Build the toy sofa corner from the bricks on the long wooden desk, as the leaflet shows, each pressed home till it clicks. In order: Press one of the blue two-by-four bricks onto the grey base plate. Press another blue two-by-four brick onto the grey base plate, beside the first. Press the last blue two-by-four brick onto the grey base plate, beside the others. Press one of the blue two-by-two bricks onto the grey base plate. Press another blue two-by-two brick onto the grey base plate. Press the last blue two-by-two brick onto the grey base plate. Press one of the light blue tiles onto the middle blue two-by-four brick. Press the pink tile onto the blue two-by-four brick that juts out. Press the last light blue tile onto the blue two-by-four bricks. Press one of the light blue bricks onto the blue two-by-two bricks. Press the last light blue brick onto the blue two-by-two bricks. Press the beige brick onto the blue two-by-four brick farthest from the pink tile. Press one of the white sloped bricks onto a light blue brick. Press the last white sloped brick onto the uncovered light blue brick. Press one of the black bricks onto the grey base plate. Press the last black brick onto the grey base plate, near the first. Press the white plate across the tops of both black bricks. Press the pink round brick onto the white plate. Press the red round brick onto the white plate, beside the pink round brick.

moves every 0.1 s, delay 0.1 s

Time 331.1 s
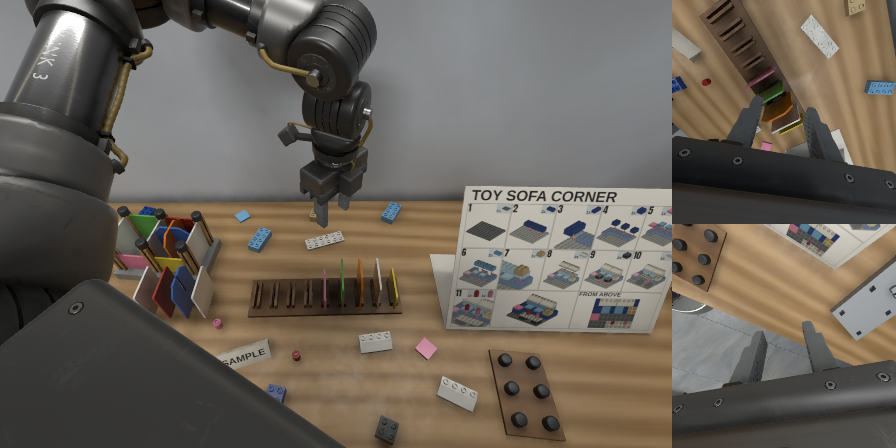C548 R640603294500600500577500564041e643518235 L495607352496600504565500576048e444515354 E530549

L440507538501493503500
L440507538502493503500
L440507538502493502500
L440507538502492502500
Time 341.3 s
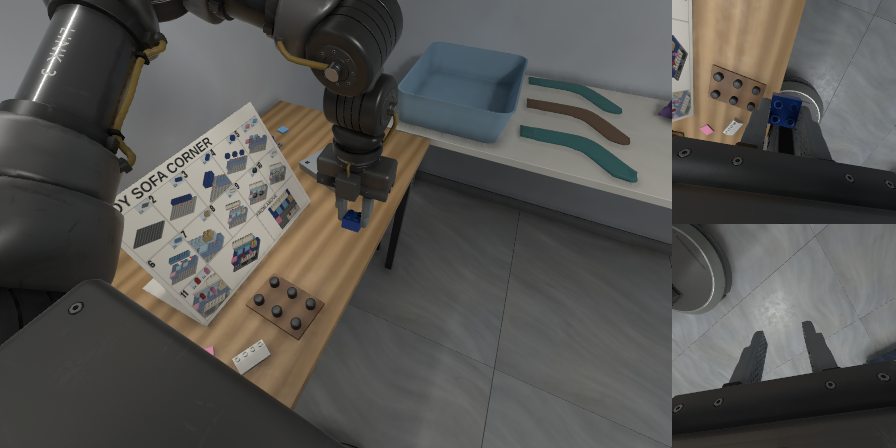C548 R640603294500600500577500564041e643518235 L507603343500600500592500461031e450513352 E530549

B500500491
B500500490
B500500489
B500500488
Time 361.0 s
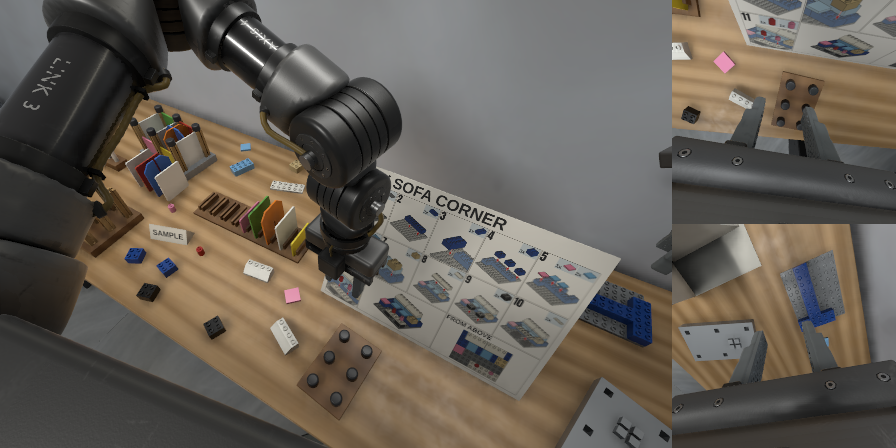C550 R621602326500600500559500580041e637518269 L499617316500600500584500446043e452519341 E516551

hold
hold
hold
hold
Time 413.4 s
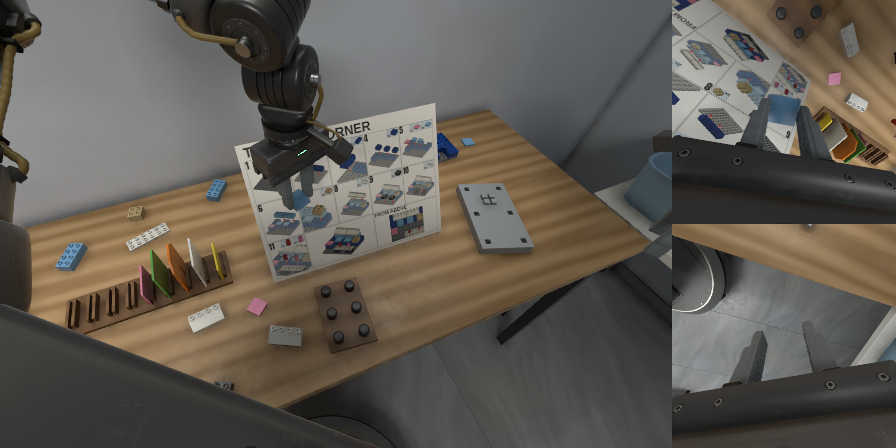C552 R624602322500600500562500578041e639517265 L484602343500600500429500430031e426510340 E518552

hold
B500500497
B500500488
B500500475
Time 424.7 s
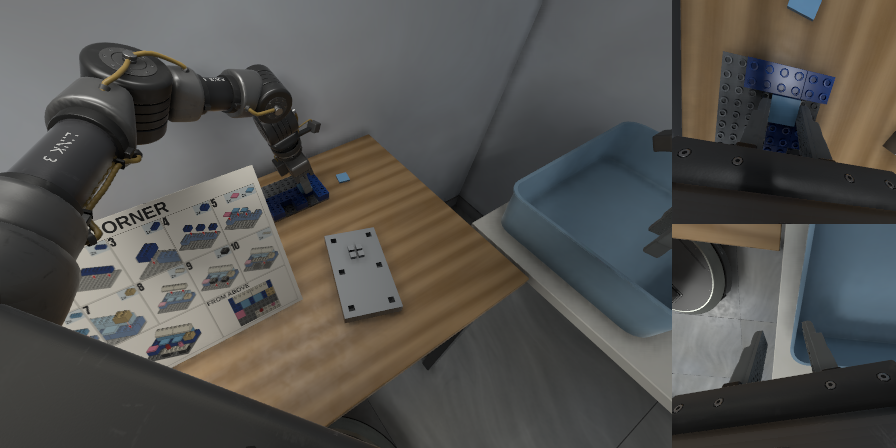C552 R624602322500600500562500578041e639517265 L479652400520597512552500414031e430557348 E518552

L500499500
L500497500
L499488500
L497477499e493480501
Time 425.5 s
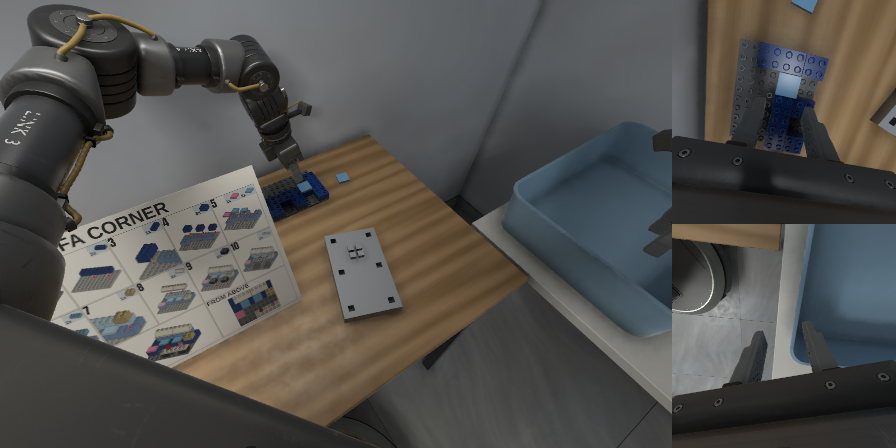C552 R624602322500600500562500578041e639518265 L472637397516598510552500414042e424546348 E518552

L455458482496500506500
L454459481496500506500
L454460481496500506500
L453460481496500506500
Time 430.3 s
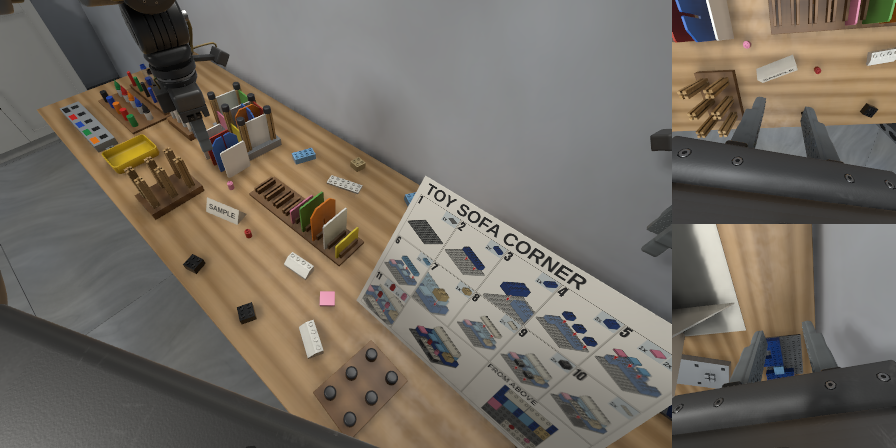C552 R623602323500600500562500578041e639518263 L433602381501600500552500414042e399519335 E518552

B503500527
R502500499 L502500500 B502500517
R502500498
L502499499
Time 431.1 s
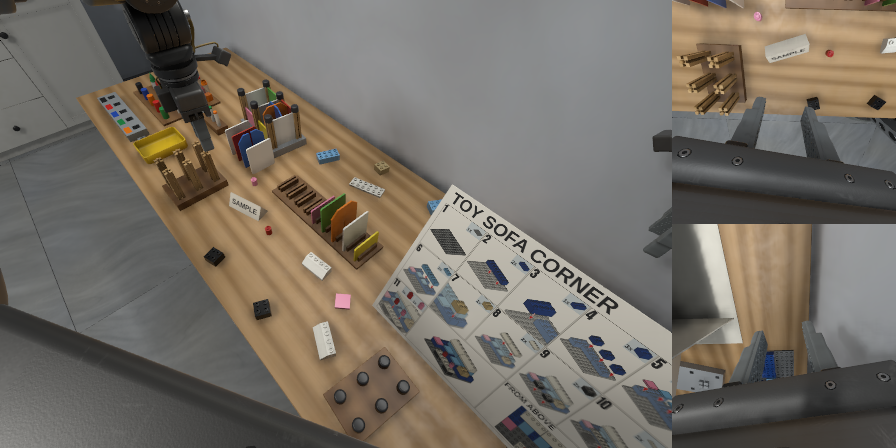C552 R624602322500600500562500578041e639518265 L433601382500600500552500414042e397519334 E518552

hold
hold
E498500
E482500
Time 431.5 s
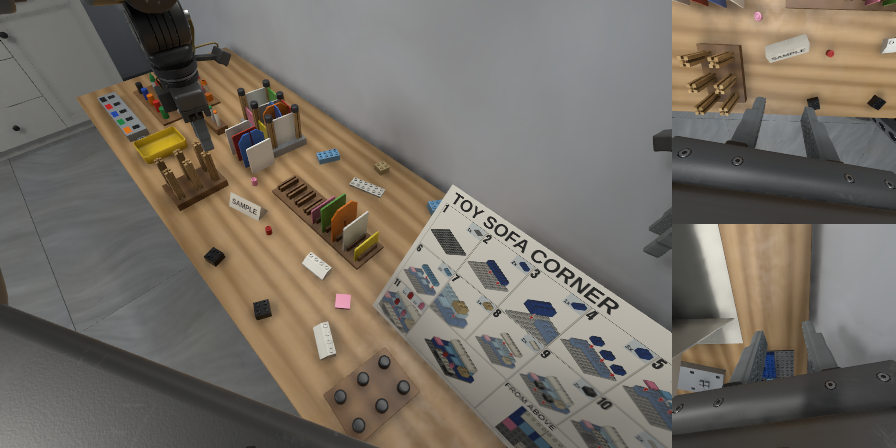C552 R624602322500600500562500578041e639518265 L433601382500600500552500414042e397519334 E518552

E452500
E420500
E400500
E401500
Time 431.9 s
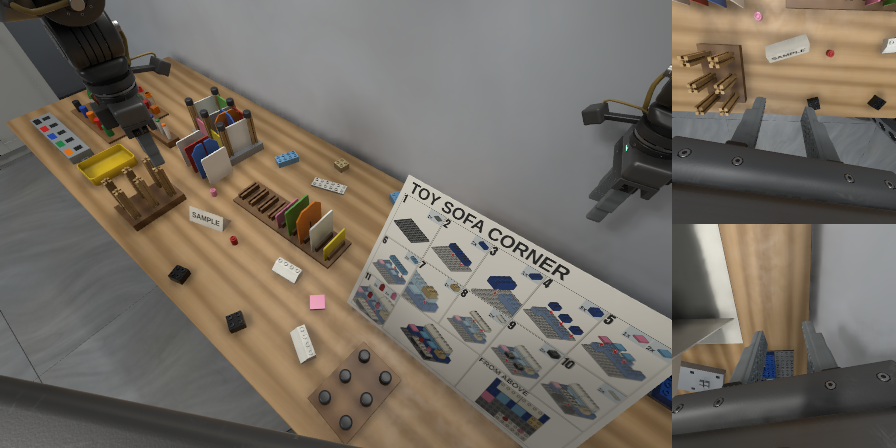C552 R603602345500600500545500589041e629518292 L404602365500600500568500426042e379519311 E506552

E424500
hold
hold
hold
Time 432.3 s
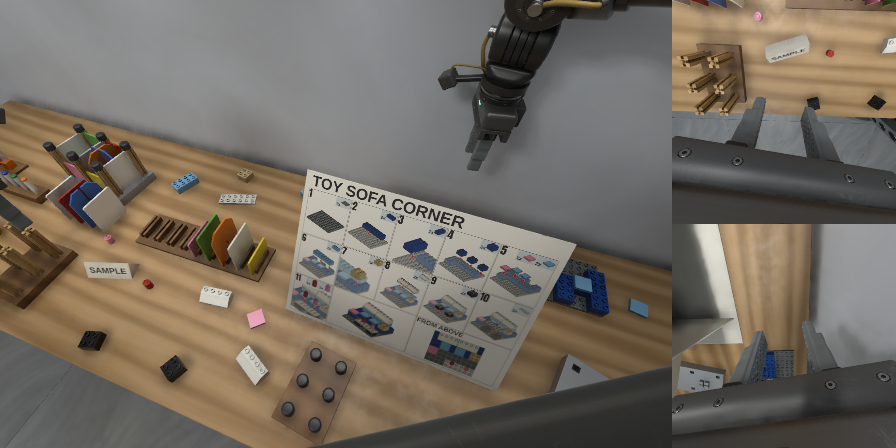C552 R563602371500600500516500599041e604518328 L368601330500600500587500450042e360519270 E489552

hold
hold
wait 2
R492494495500502500500e497492498
R483488490500505501500e494485497
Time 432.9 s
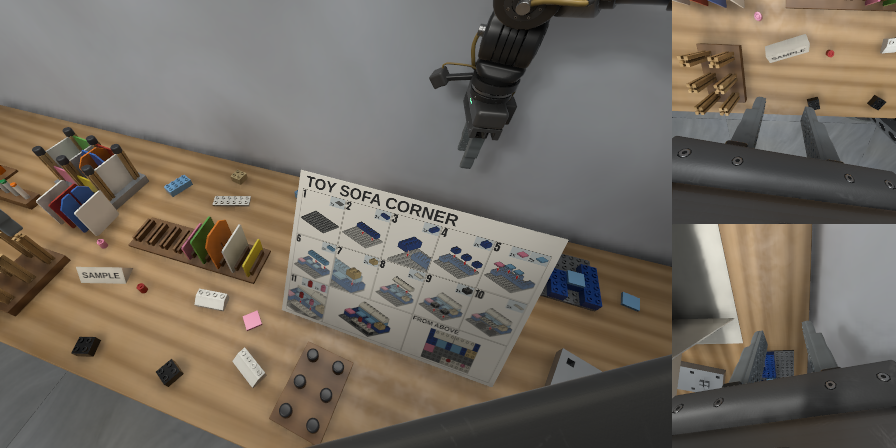C552 R561602371500600500515500599041e603518329 L367601328500600500587500451042e360519268 E488552

R470478483501508502500e491481496
R460472476501510502500e487476495
R454468472501512503500e482472494
R451467471501513503506e480473495
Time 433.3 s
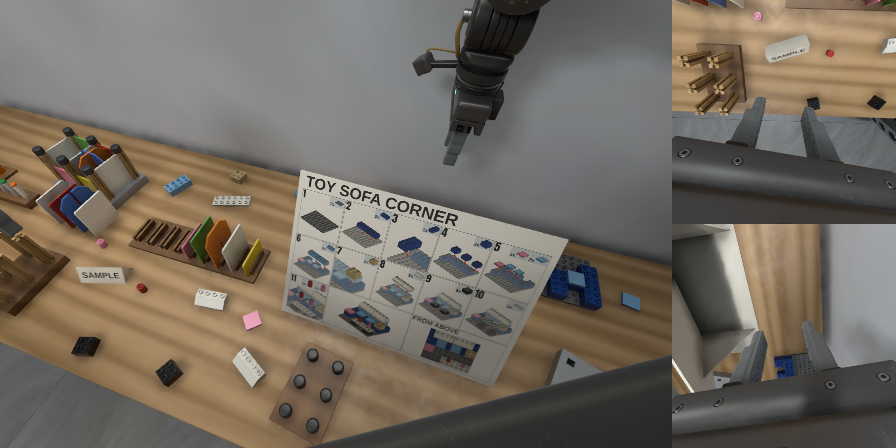C552 R549593364497600501526500597041e600510328 L367601328500600500587500451042e360519268 E488552

R449469470500514503500e478478497
R449472471500514503500e475482499
R447477470501514504500e471484500
R444482469502515504500e467486501
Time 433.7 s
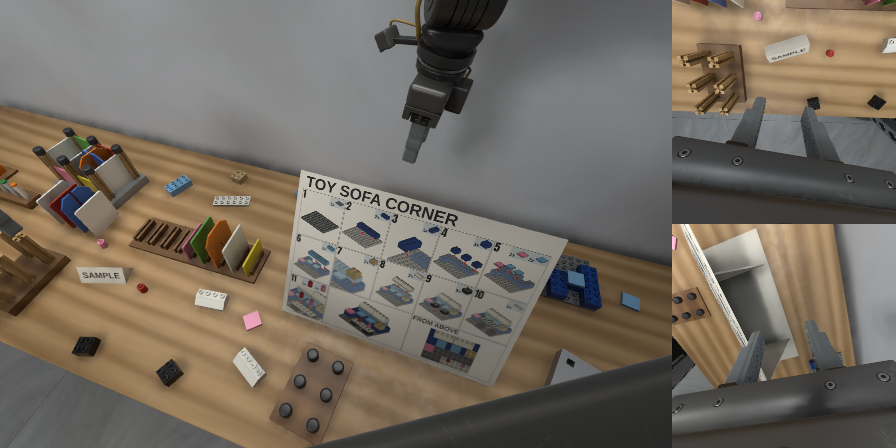C552 R529581352494600503544500590047e590501326 L367602328500600500587500451042e360519269 E488552

R443489468502515503500e461489503
R443497468501515503500e456493504
R445509470501515503500
R448521471502515503500
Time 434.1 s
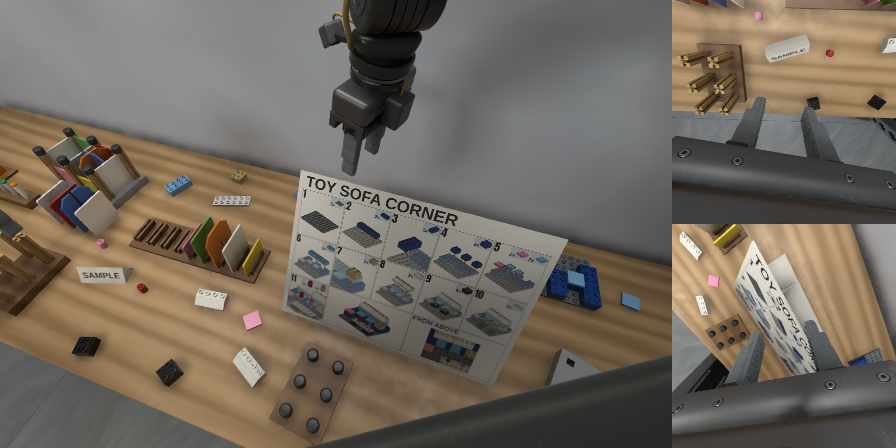C552 R506578339491599507562500579047e575496327 L367602328500600500587500451042e360519269 E488552

R452533474502514503500
R455542476502512503500
R461548479502511502500
R464552480502510502500
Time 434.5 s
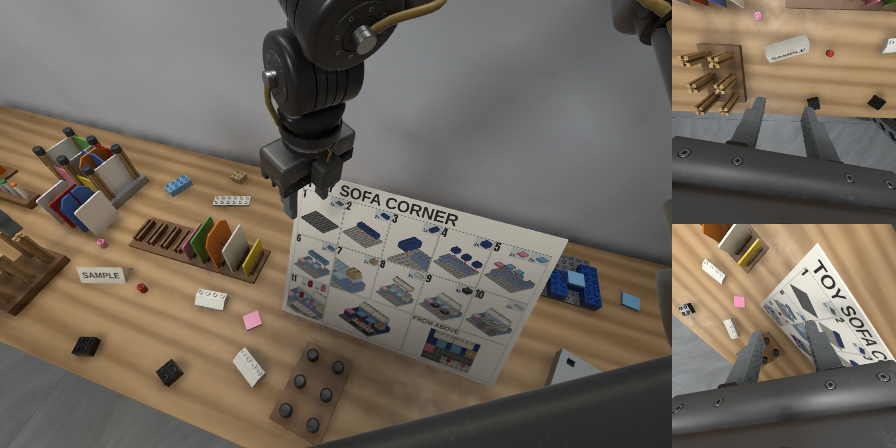C552 R487591328489599512575500566047e554501331 L367602328500600500587500451042e360519269 E488552

R467554482502509502500e449534504
R468556483502508502500e450537501
R470556484502508501500
R470556484501508501500
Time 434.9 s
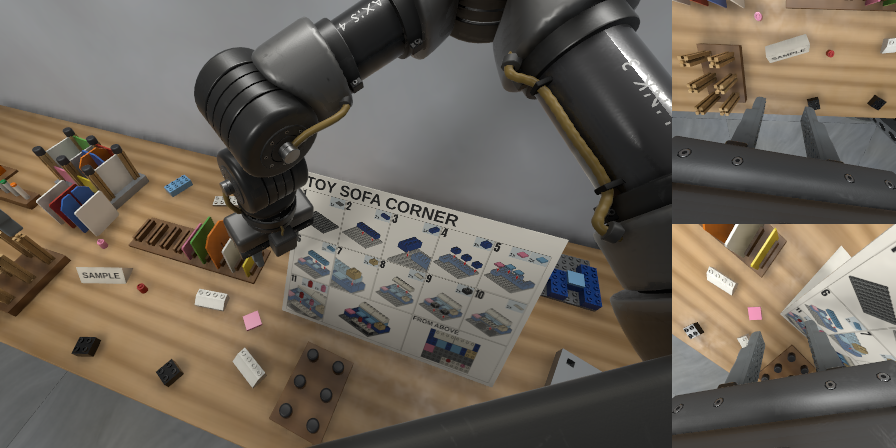C552 R473614321489598516583500556047e532515332 L367602328500600500587500451042e360519268 E488552

R471557485501508501500
R472557486502508501500
R476551488502507501500e468549489
R481544490502505501500e478547491
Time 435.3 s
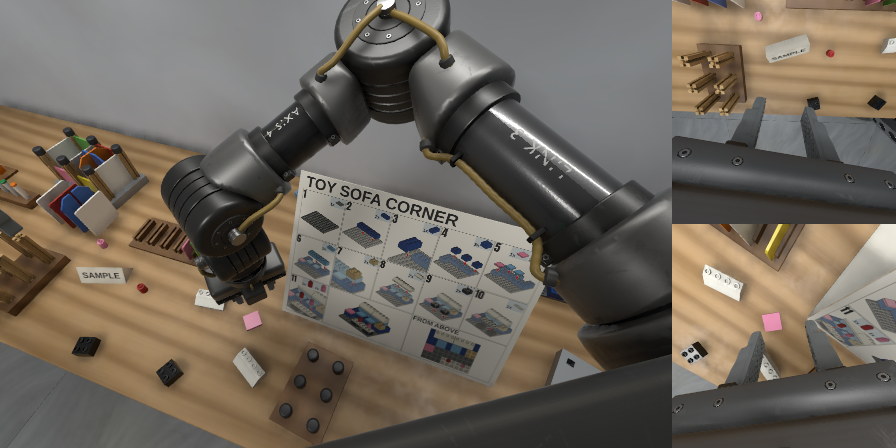C552 R462636315491598519589500547047e514534329 L367602328500600500587500451042e360519268 E488552

R489534494501503501500e487536494
R494524497e493523496
R498513499
hold
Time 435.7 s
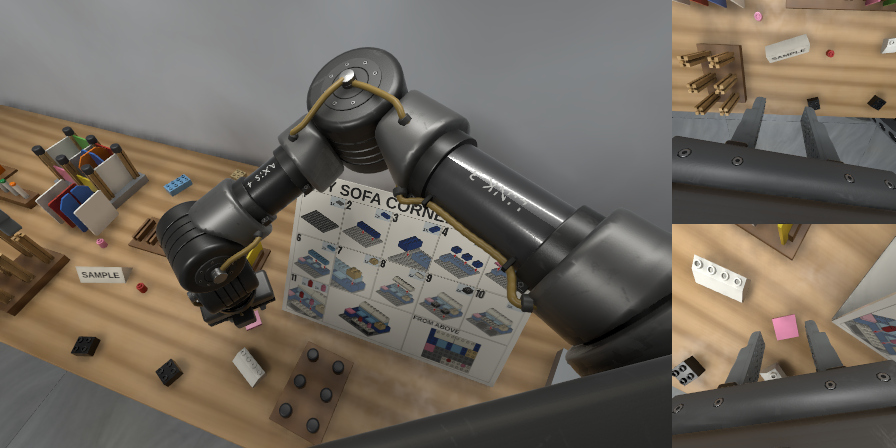C552 R457648312490598520590500543047e508548326 L367601328500600500587500451042e360518268 E488552

hold
hold
R501512500
R501523499500501500500e504529501
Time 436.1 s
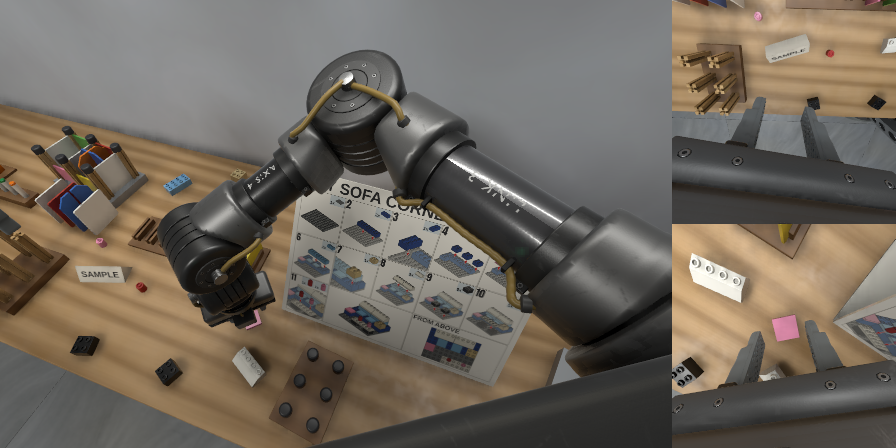C552 R457649312490597520590500543047e507549326 L367601328500600500587500451042e360519268 E488552

R501523499e502530499
R501514500e503518500
R500507500
R500503499
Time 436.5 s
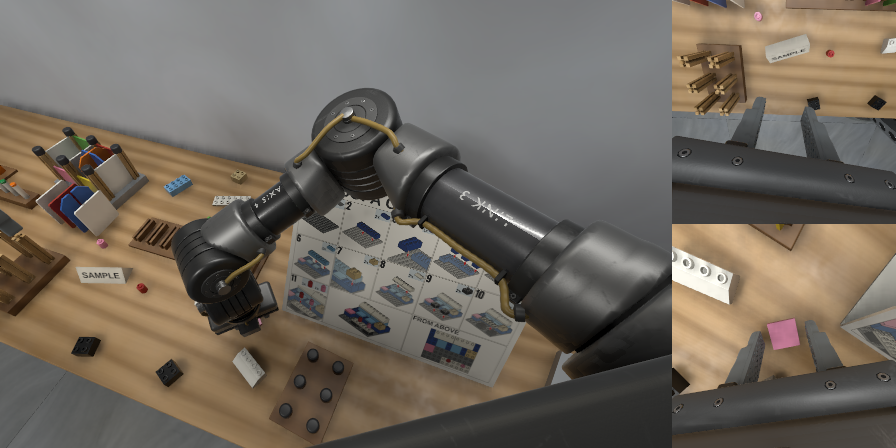C552 R457658312491598520591500542047e508559326 L367602328500600500587500451042e360519268 E488552

R500502499
hold
hold
R500500500500500500460
R500499500500500500460
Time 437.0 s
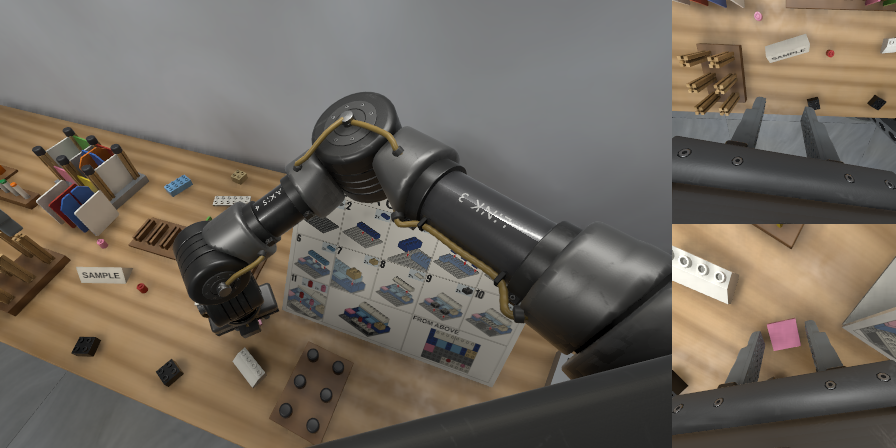C552 R457658312491597520591500542047e508560326 L367602328500600500587500451042e360519268 E488552

R500499500500500500460
R500500500500500500466
R501499500
R501490500
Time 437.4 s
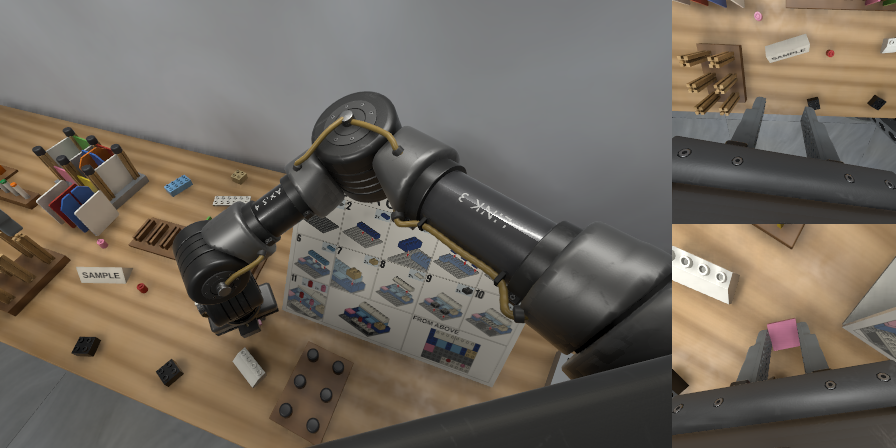C552 R457658312491597520591500542031e508560326 L367602328500600500587500451042e360519269 E488552

R501478500
R502462497500499500500
R504452493499497499500
R509448485496494498500e506458504
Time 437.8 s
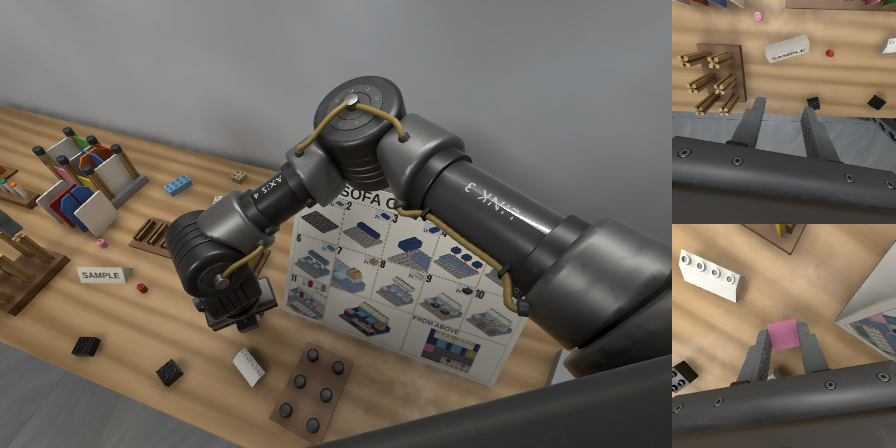C552 R458650311490597520590500543031e509554327 L367602328500600500587500451042e360519268 E488552

R514451477494491497500e506450501
R519457469493487495500e506453499
R522463464492485494500e507464499
R523469463491486494500e506470497
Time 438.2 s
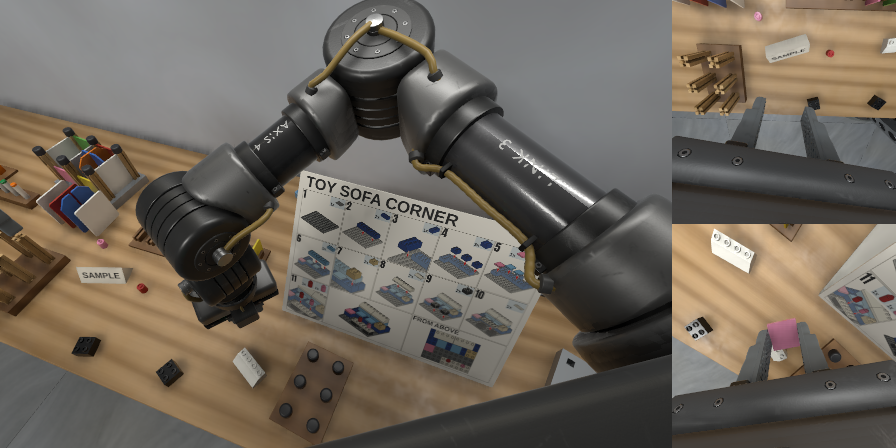C552 R463630303492599513585500553031e511536328 L367602328500600500587500451042e360519268 E488552

R521473467492487494500e504469495
R517479474494489495500e502473494
R512486481496492496500
R507493490
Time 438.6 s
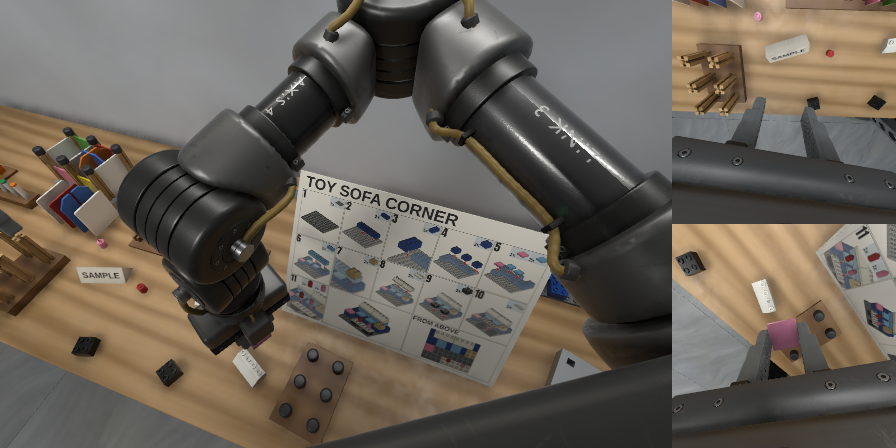C552 R471619291498600503574500568031e513524326 L367601328500600500587500451042e360519269 E488552

hold
R501500500
R500501500499500500500
hold
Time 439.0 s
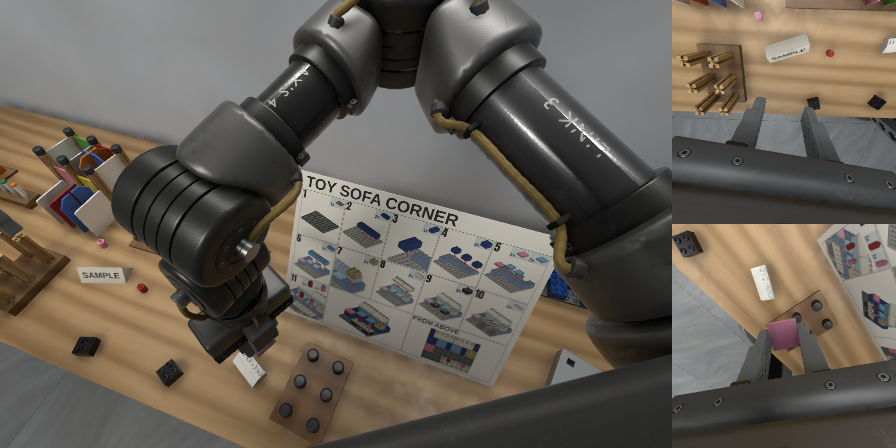C552 R473617288500600501571500570031e513522325 L367602328500600500587500451042e360519268 E488552

hold
B500500497
B500500487
B500500471
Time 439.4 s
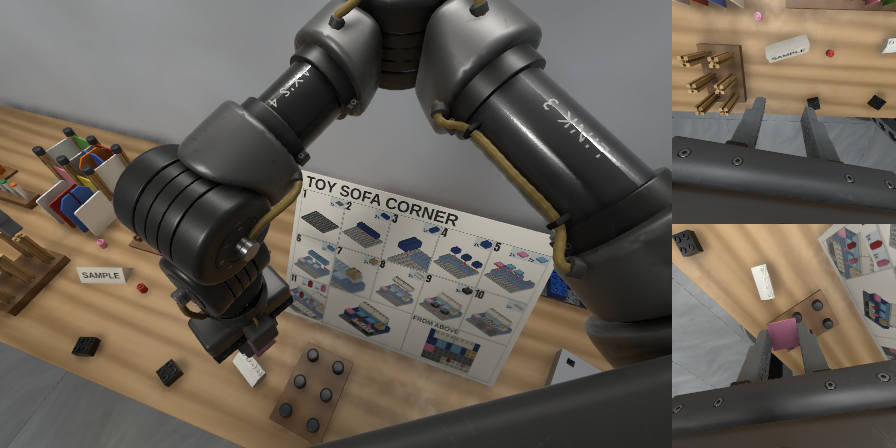C552 R473618288500600500571500570031e514523326 L367602328500600500587500451042e360519269 E488552

L502499502 B500500456
B500500444
L503499502 B500500434
R502499500 B500500427
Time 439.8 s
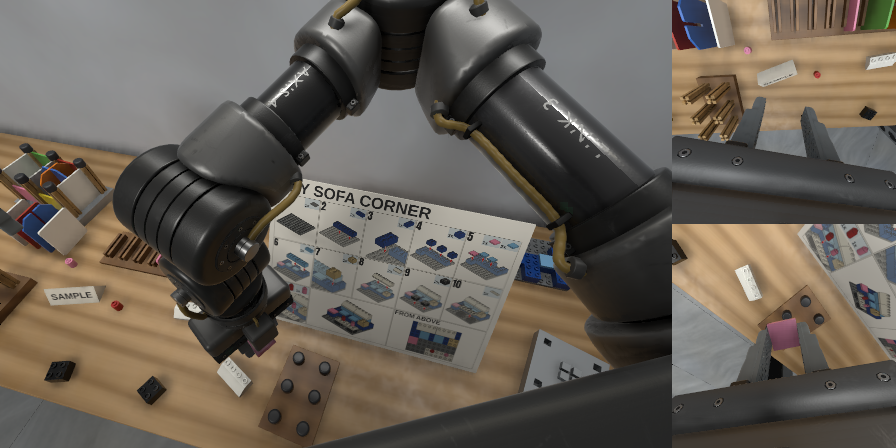C552 R473618288500600500571500570031e514523326 L367601328500600500587500451042e360519269 E488552

L501500500 B500500423
L501500500 B500500423
B500500427
B500500432
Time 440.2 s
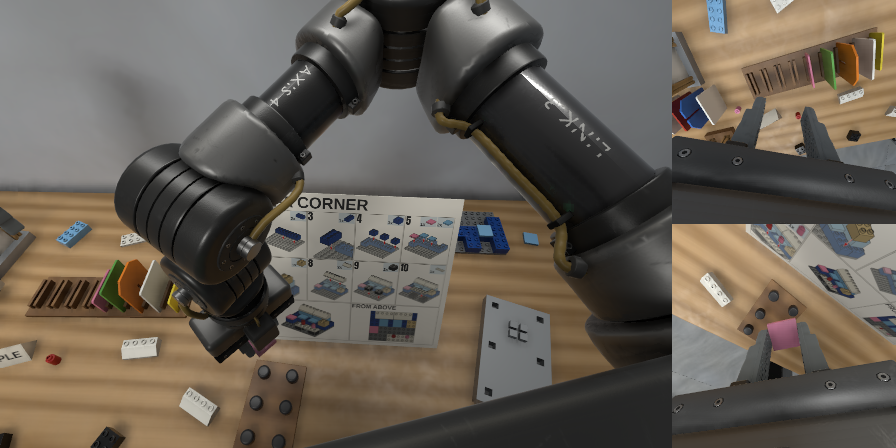C552 R473617288500600500571500570031e514523326 L367602328500600500587500451042e360519269 E488552

B500500442
B500500453
R499500499 L499500498 B500500468
B500500483
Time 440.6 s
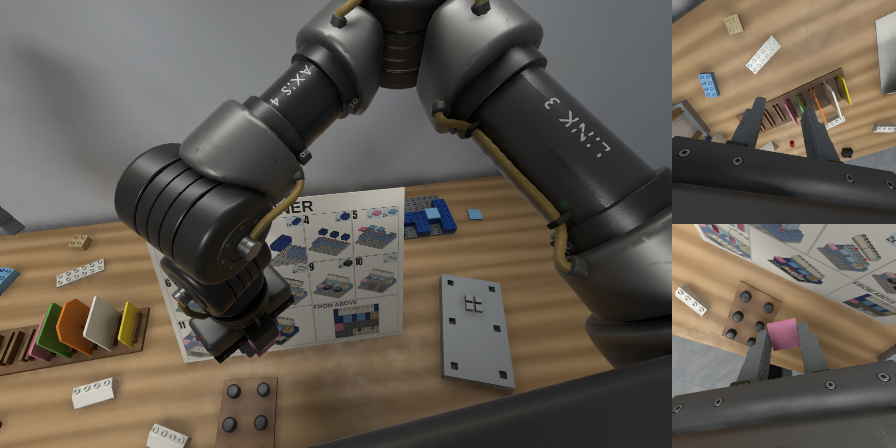C552 R473617288499600500571501570031e513523326 L367602328500600500587500451042e360519269 E488552

L498500498 B505500495
L498500498 B517500501
B529500501
B532500501
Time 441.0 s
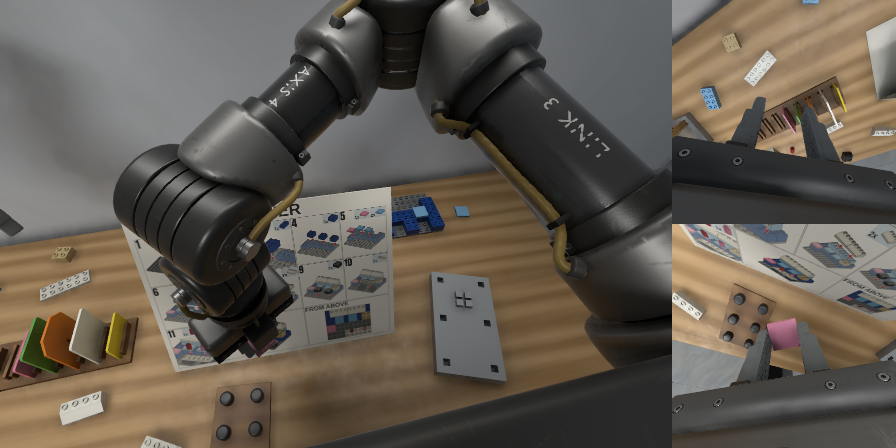C551 R473617289500600500571500570031e513523327 L367601329500600501587500452042e359519270 E488552

B524500500
hold
R501498494
hold
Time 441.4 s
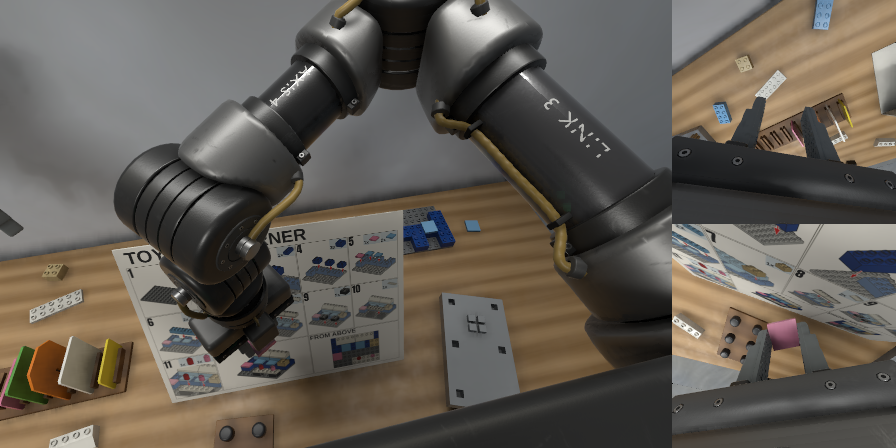C552 R473618287500600499571501570031e514523323 L367603327501600499587499451042e360519265 E488552

hold
hold
hold
hold
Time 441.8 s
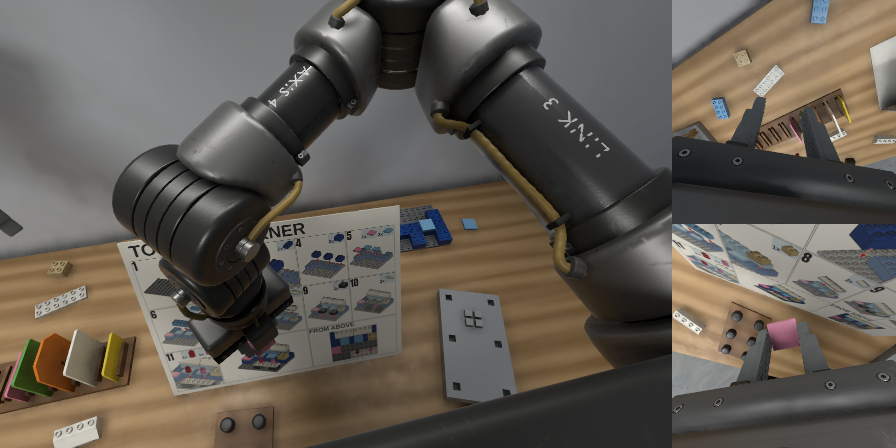C552 R472617288499600500571500570031e513523327 L367601328500600501587500451042e359519270 E488552

L500498498
hold
hold
R505492507500501500500
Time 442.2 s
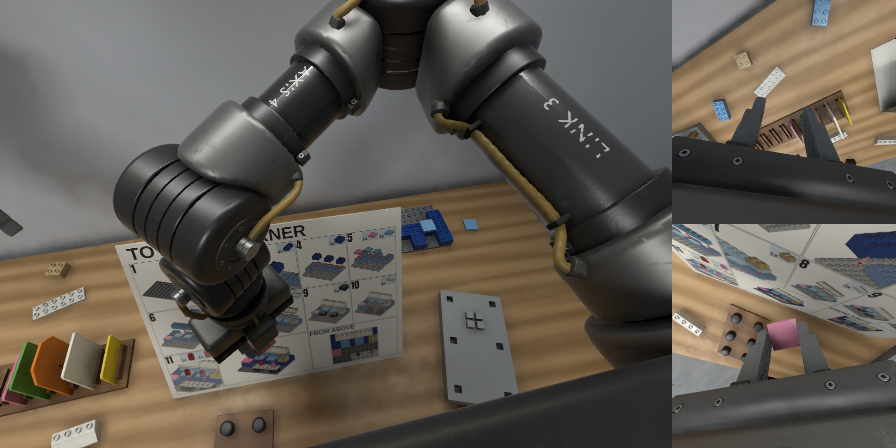C552 R473617288500600500571500570031e513523326 L367601328500600500587500451042e360519269 E488552

R511481514500502500500
R519465522501504501500
R526454527502505502500
R531448532502506502500
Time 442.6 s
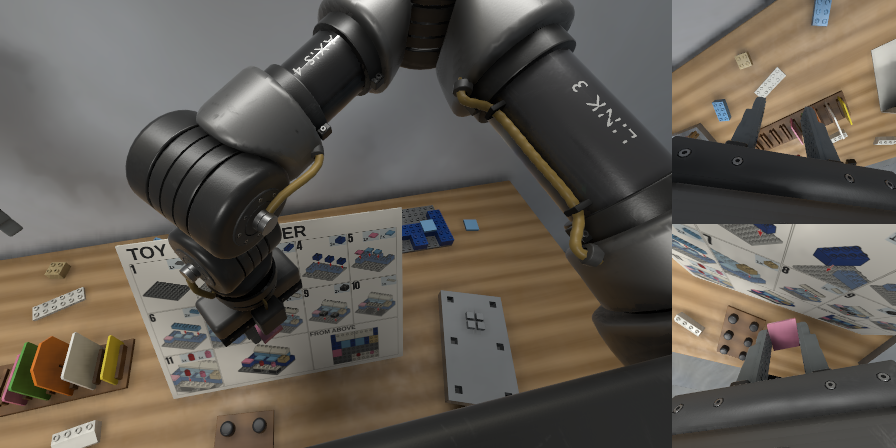C552 R477610292499600501573500568031e521517328 L367602328500600500587500451042e360519268 E488552

R533448535502506501500e559459501
R533450537501507500500e561453491
R535452539502507501500e562459487
R538458542502508501500e563473490
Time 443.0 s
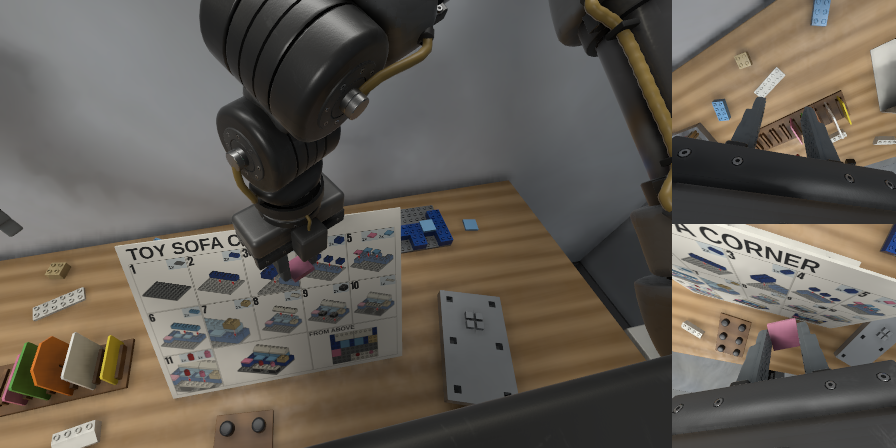C552 R489590306497600503579501561031e544501328 L367602328500600500587500451042e360519268 E488552

R542466546503508501500e560484492
R545478551503509501500e556486489
R547491552504509501500e551494491
R546505551504509502500e547507498
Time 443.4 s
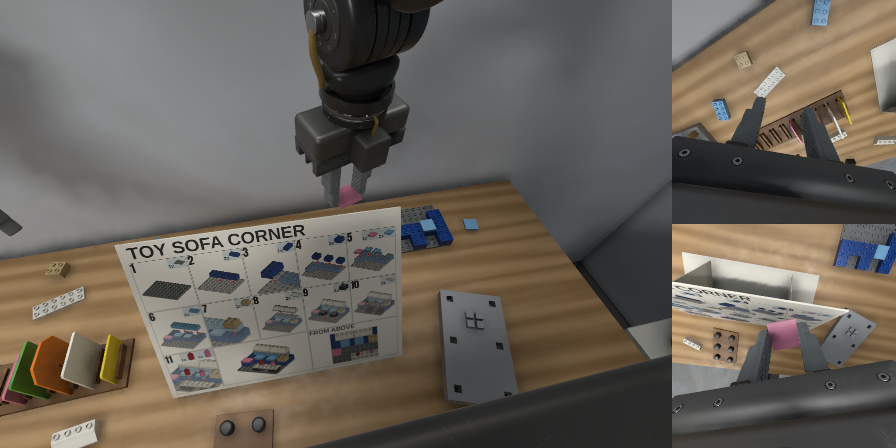C552 R505576325495600507585501552031e569492325 L367601328500600500587500451042e359519269 E488552

R545519548504509501500e541520506
R544532546503509501500e536528510
R542541542503508501500e532533511
R539548538503507501500e528536511
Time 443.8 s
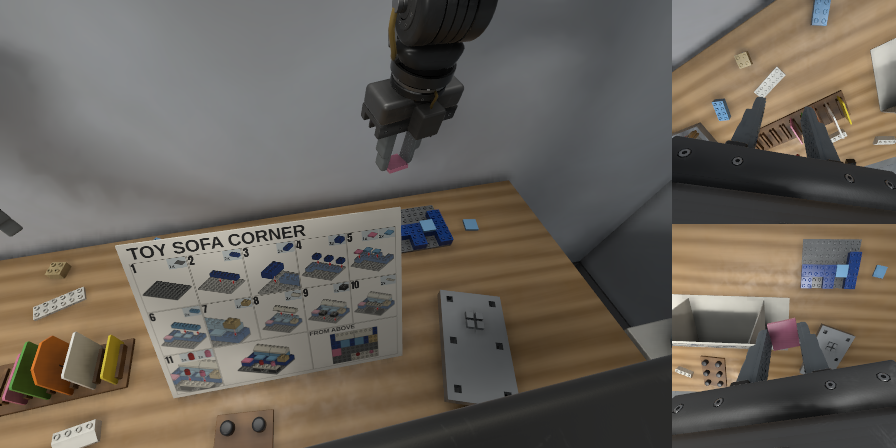C552 R523582345494599512591501541031e586498326 L367602328500600500587500451042e360519269 E488552

R537553534503506500500
R534555531503506500500
R532557529503506501500
R532559528503506501500
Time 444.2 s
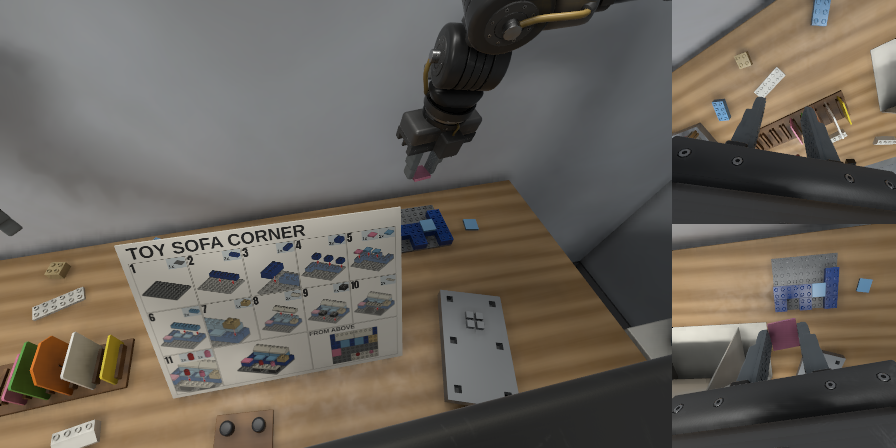C552 R538601359494599515595500533031e597513330 L367601328500600500587500451042e360519268 E488552

R532559528503506501500
R531559527503505500500
R531560526503505500500
R526555523503505500500
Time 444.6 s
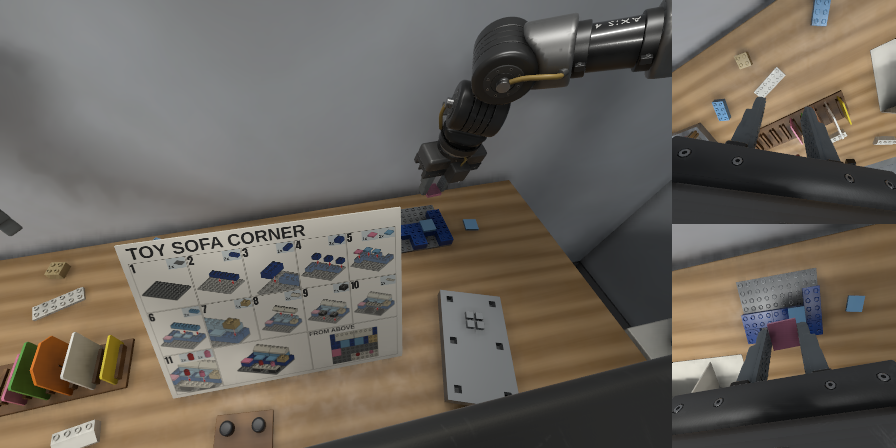C552 R551625370495598518597500525031e604530333 L367601328500600500587500451042e360519268 E488552

R521548519503504501500
R512538513
R505527506501501500500e501524501
R500514502e500518501
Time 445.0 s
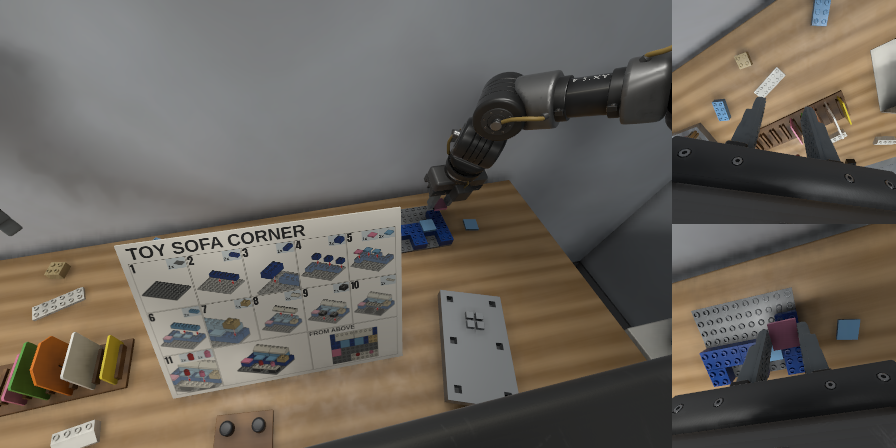C552 R561644378495598521598501520031e606543333 L367601328500600500587500451042e360519268 E488552

R499505500e500508500
hold
hold
hold
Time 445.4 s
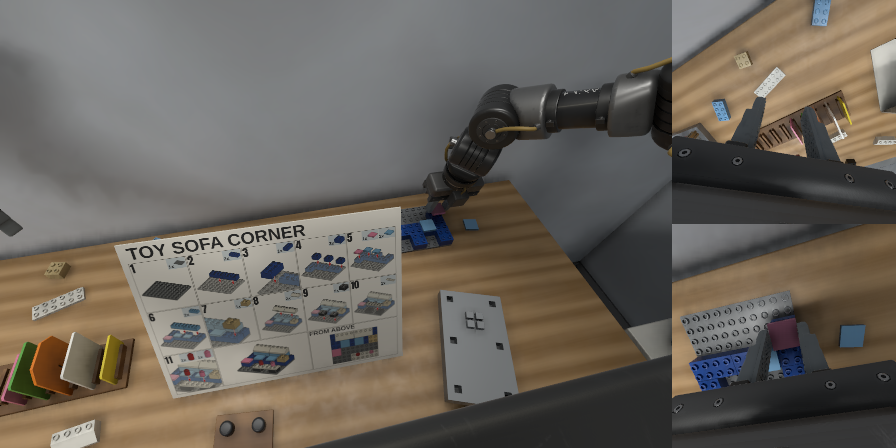C552 R561648379496598522598500519031e607547334 L367601328500600500587500451042e360519268 E488552

hold
R500504499
R500507498
R500508499
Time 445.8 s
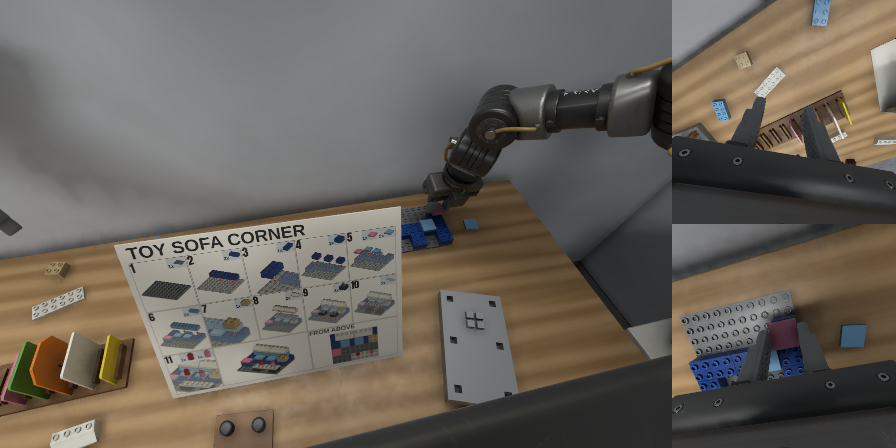C552 R561648379496598522598500519031e606548334 L367601328500600500587500451042e360519268 E488552

R500505499
R500504500
R500503500
R500504500
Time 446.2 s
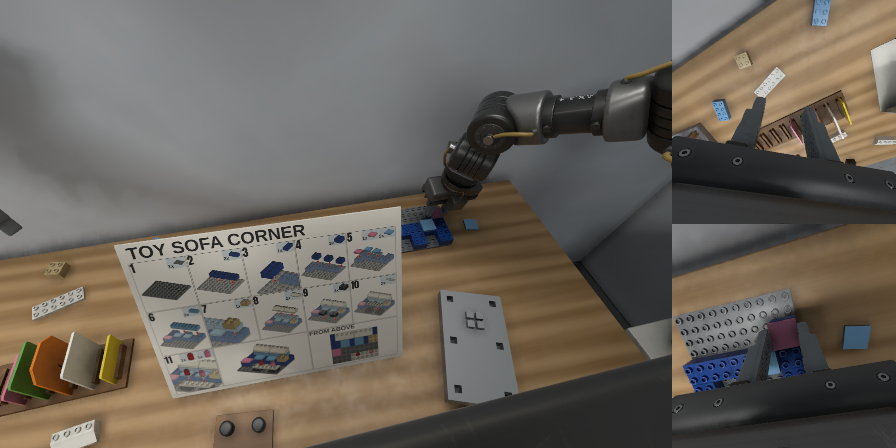C552 R561651378496598522598500519031e606549334 L367601328500600500587500451042e360519268 E488552

R500505500
R500507500
R500509500
hold
